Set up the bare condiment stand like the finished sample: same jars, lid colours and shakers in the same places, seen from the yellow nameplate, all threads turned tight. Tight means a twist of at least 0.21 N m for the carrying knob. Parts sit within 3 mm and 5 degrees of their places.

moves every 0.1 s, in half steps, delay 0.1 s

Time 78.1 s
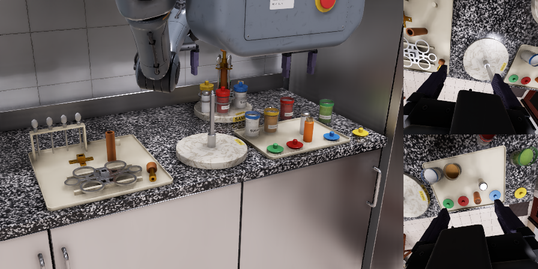C523 R584613644500600500589500545094e630516595 L484605609500600500589500545094e476576523

hold
R500502500
Re498494500 L500502500e502492498
Re495488503 Le503484495
Re493482504 Le503478493
Re493480504 Le505474493
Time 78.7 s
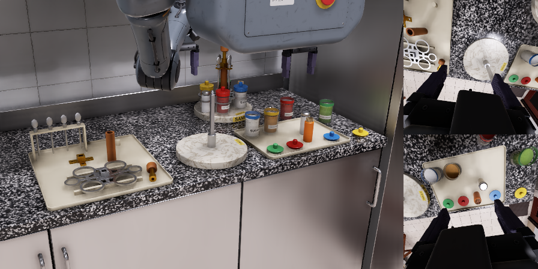C523 R584613644500600500589500545094e630515595 L484605609500600500589500545094e477574523

Re493480504 Le504472491
Re493480504 Le505472493
R500500500e493482504 L500500500e505476493
Re494486501 L500498500e503480495
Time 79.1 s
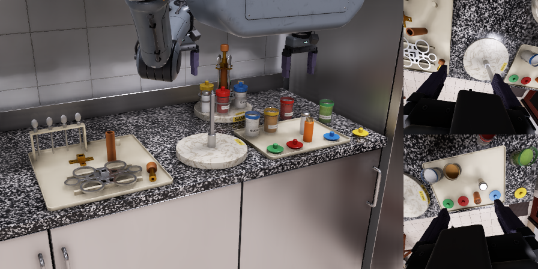C523 R584613644500600500589500545094e628510596 L484605609500600500589500545094e477568521

Le502488498
hold
hold
hold
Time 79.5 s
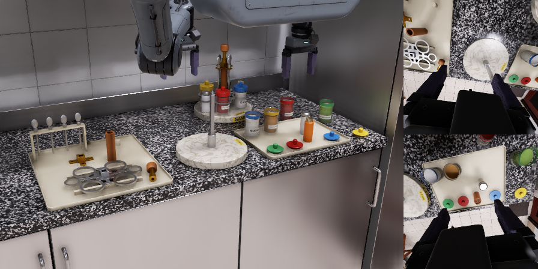C523 R584614644500600500589500545094e627508596 L484605609500600500589500545094e478565520

hold
R500498500
hold
R496500501500498500500
R490504500502496502500
R481510498505492503500
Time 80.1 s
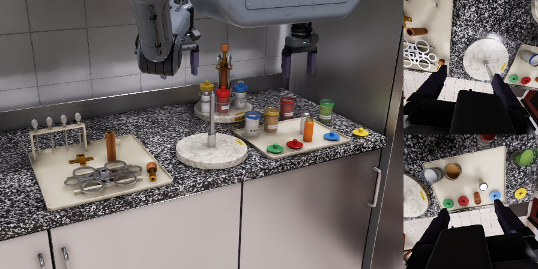C523 R583613644500600500589500546094e627508596 L484605609500600500589500545094e478565520

R475514497505488503500
R465516500507484505500e498518498
R454518498510480506500e499526496
R447520493512478508500e499526496
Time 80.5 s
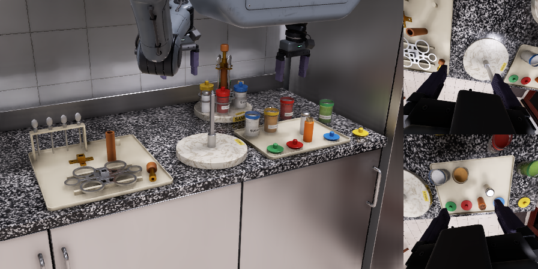C523 R577617644497600505584500555094e626511596 L484605609500600500589500545094e478566520

R439520495514476509500e501526494
R433520493517474511500e499530494
R428518490519472512500e500532492
R421516487519474512500e500536490
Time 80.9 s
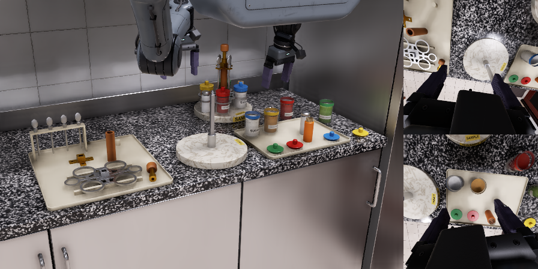C523 R562621642487598515571498570094e626517595 L484605609500600500589500545094e478565520

R418512484522474514500e499540488
R416506482523476513500e501544485
R420498481525478513500e502546481
R422492481527482512500e505546478
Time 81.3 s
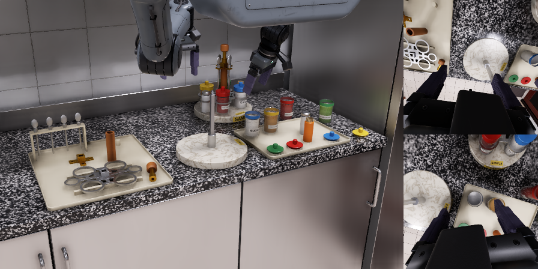C523 R544623639474593528557491582094e625526593 L484605609500600500589500545094e478565520

R430486481527486512500e506548474
R438480481527490510500e508550470
R450476480526494508500e509550465
R461476474524498507500e510550461
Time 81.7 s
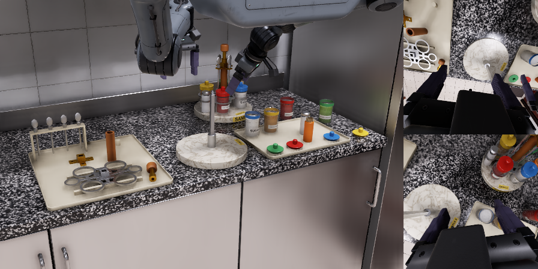C523 R529620634464583543550478584094e626537587 L484605609500600500589500545094e478565520

R472482467517504504500e509552457
R481488459511506504500e508552453
R488498447505508505500e509552447
R493508434499510504500e509552441
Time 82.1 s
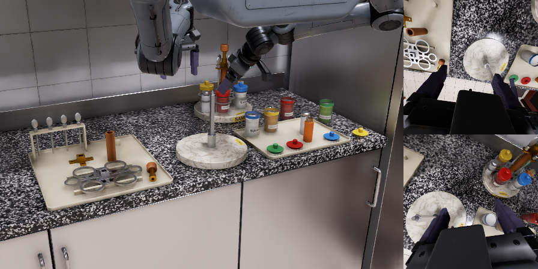C523 R524616626463576553553471580094e628548578 L484605609500600500589500545094e478565520

R497516423495510503500e506552437
R502520418490512502500e507550433
R507522414486512503500e508546426
R511522413482514504500e509540422
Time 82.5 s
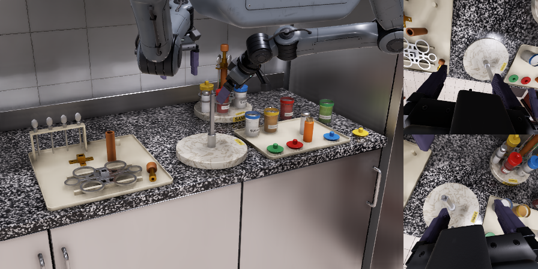C523 R524620608466578552560476576094e630560564 L484605609500600500589500545094e478566520

R518520418482516502500e509532420
R523518421482516500500e511526420
R530518424482516500500e511520420
R536514430483516498500e513516419
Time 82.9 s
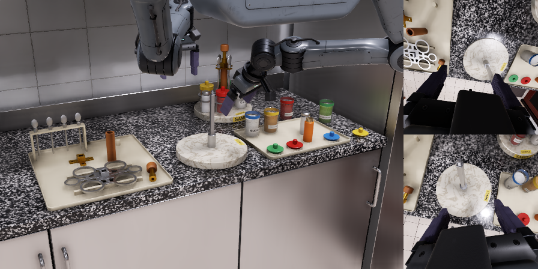C523 R528624590470585544569488571094e632567546 L484605609500600500589500545094e478565520

R540512434483518496500e511510422
R543512437481518496500e512502424
R544510441483516496500e510496428
R545508445484516493500e510494434
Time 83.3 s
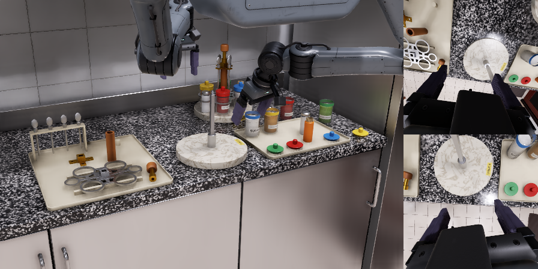C523 R537627575477591535578496562094e635570528 L484605609500600500589500545094e478565520

R543508447484516493500e509492441
R543506453484514493500e510490446
R540504458486512493500e509488451
R539502463488512494500
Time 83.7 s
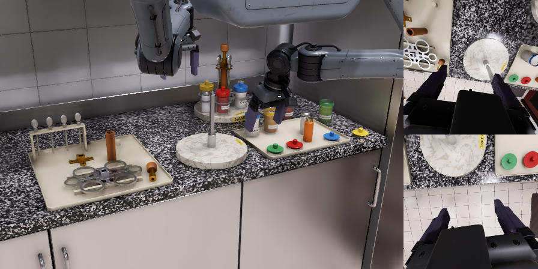C523 R547628564485596525585499553094e637568513 L484605609500600500589500545094e478565520

R533502464488510494500
R530500471490508494500
R523500476493506495500
R519500483493506497500
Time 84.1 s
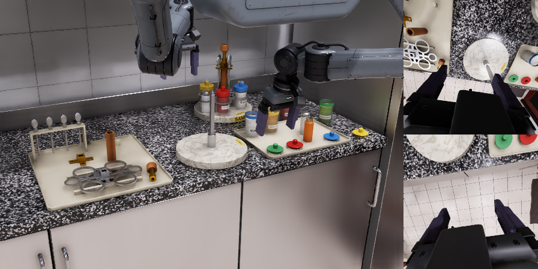C523 R554628556491598518588500547094e638565504 L484605609500600500589500545094e478565520

R513500487496504499500
R506500490498502498500
R504500499
hold
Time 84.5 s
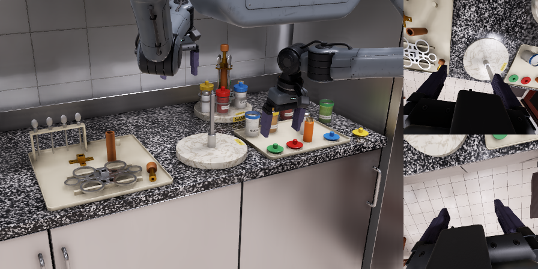C523 R557628554492598516589500545094e638563500 L484605609500600500589500545094e478565520

hold
hold
hold
L498504498500496500500
L488514492500486500500
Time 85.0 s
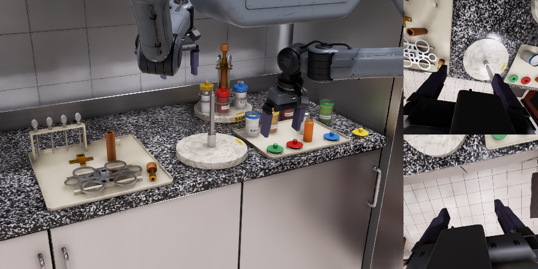C523 R557628554492598516589500545094e638563500 L484605609500600500589500545094e478565520

L475530481500474500500
L462546470500460498500
L450560460498446498500
L441568448498436500500e484536446
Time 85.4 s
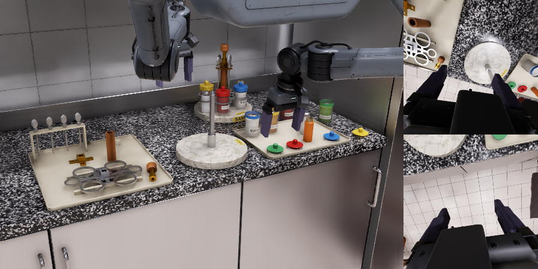C523 R557628554492598516589500545094e638563500 L479611605501600500579500562094e476569516

L433574437499430504500e481540433
L426578426499424504500e480536429
L425576423499422506500e479532427
L426572416500422508500e481528424
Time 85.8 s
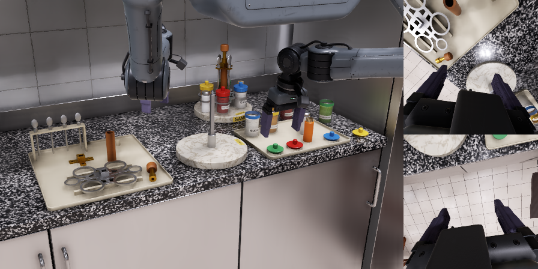C523 R557628554492598515589500545094e638563500 L464627591499600499536501593094e472576503

L430562415500426508500e481524426
L437552422500434508500e483518434
L445542430500444508500e485512442
L454530443502456508500
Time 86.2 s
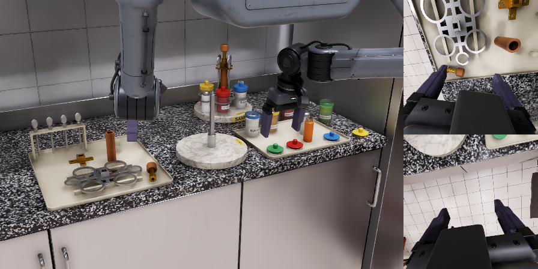C523 R557628554492598515589500545094e638563500 L449642573495600496480502598094e468582487

L468520458501468506500
L482512475501482504500
L494504493500494502500
hold
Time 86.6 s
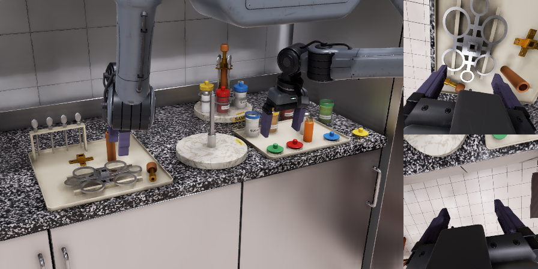C523 R557628554492598515589500545094e638563500 L441647563491600496456500590094e466583479

hold
L500500500
L500502498500500500461
L502516498
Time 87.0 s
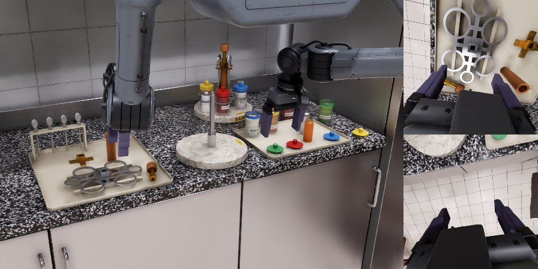C523 R557628554492598516589500545094e638563500 L441647563491599496455500589094e466583479

L504532499498500500500
L504544499
L502550500
L502554498
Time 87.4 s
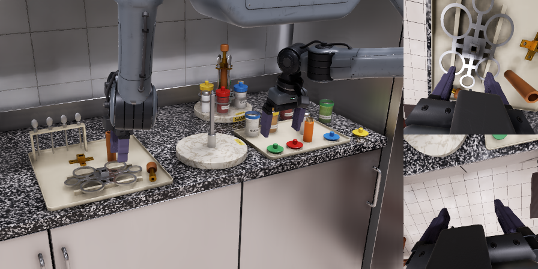C523 R557628554492598516589500545094e638563500 L441654563491599495455501589055e467583480

L500552500
L500544502
L500536500
L500520500
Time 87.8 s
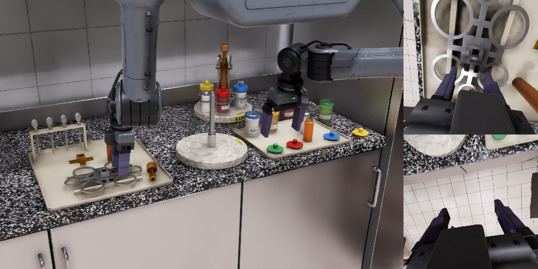C523 R557628554492598516589500545094e638563500 L442665563491599495455501589055e470583483

hold
hold
L500500498500500500483
hold
L500500500
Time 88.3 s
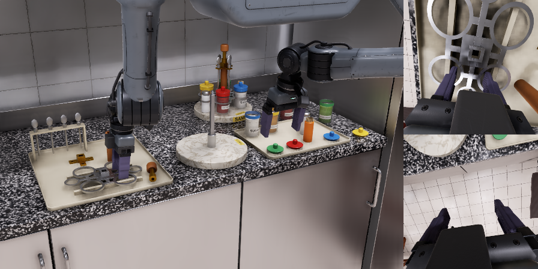C523 R557628554492598516589500545094e638563500 L442667563491599495455500589055e470582484

hold
hold
hold
hold
L500500500500500500490
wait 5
L500484500
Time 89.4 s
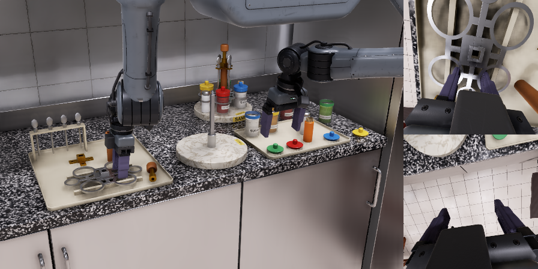C523 R557628554492598516589500545094e638563500 L442667563491599495455500589045e470582484

L500466500
L498442502
L498424502
L498418500
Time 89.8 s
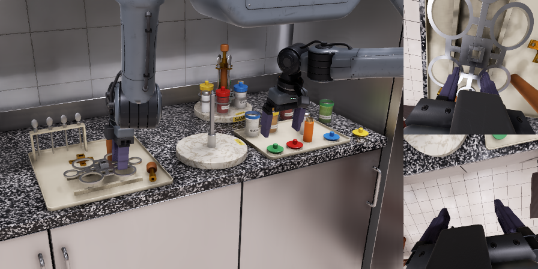C523 R557628554492598515589500545094e638563500 L442657563491599495455500589045e469583481

L500426500
L500444500
L498462502
L498482500
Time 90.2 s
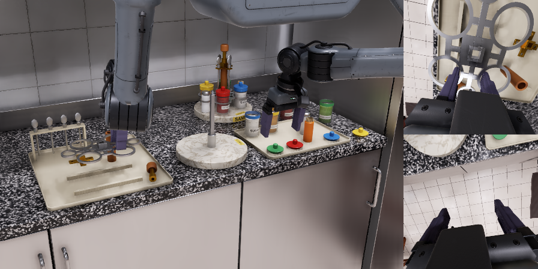C523 R557628554492598515589500545094e638563500 L442643563491599495455500589045e465583478

hold
hold
hold
hold
B505497500
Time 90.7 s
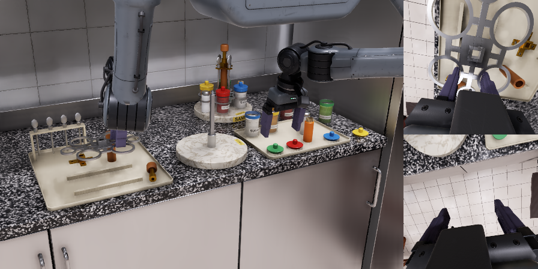C523 R557628554492598516589500545094e638563500 L441642563491599495455500589045e465583478

B513491500
L501496506500500502500 B522484500
L502496508 B531478500
B539473499
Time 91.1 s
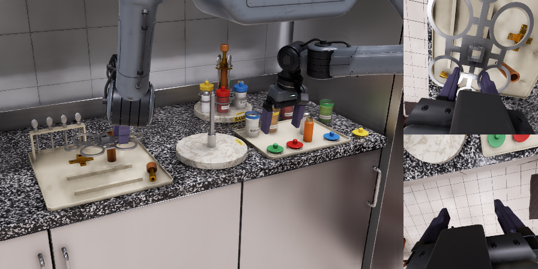C523 R558628562492598516589500545094e640563507 L443642571491599495455500589045e466583484

B545470499
B548467500
B551464500
B553463500
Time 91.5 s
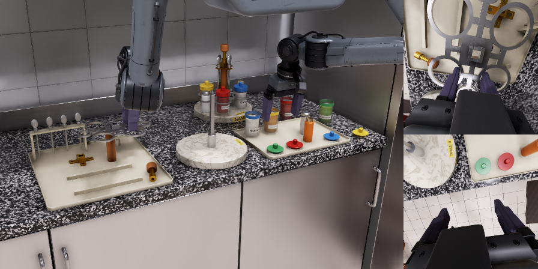C523 R561628587492598516589500545094e643563530 L446642596490599495455500589045e469583508

B553464499
B551465499
B546468500
B541472500
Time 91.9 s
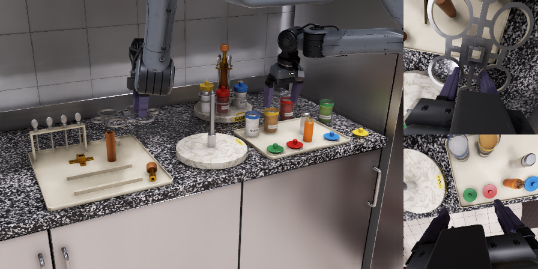C523 R566628615492598516589500545094e647563558 L450642625490599495456500590045e473583536

B535476500
B527481500
B519487500
B510493500
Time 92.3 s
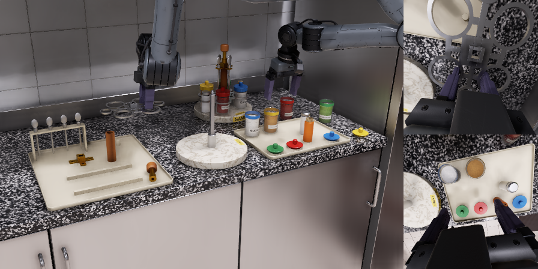C523 R568628633492598516589500545094e649563577 L453642642490599495456500590045e475583555

hold
hold
hold
hold
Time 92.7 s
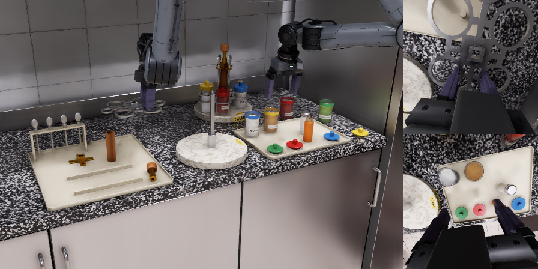C523 R568628634492599515589500545094e650563580 L453642643490599495455500590045e476583558

hold
hold
L500480500
L500458500
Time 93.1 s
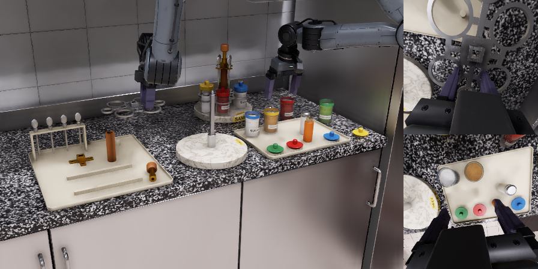C523 R568628634492598516589500545094e650563580 L453641643491599495455500590045e476583558

L498432500
L503412497498504500500
L521404485500516500500
L540408468500532500500
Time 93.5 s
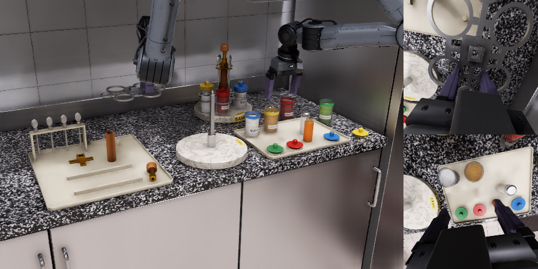C523 R568628634492598516589500545094e650563580 L454625643490599496458500591045e471582558

L560438450498548500500
L574470438498560500500
L583486432498564500500
L584492434498564500500
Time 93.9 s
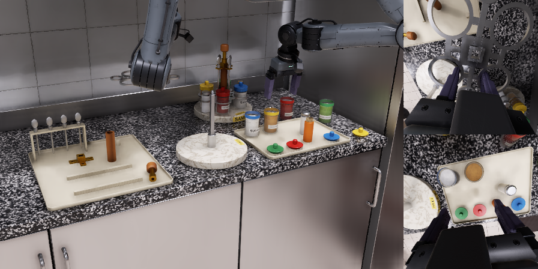C523 R568628634492598515589500545094e650563580 L469613631489599500496500600045e469582547

L582494436498564500500
L582496434500564500500
L584496434500564498500
L584494434498564498500
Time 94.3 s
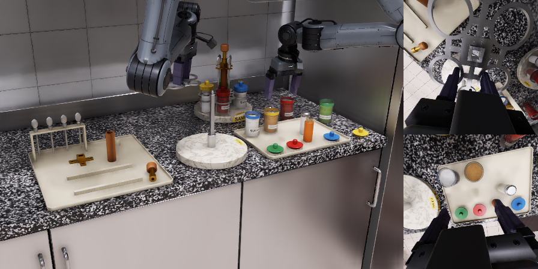C523 R568628634492598515589500545094e650563580 L487612616490599505545500589045e470581531

L582494436500564500500
L580494437500562500500
L575494440500558500500
L567498450500550500500
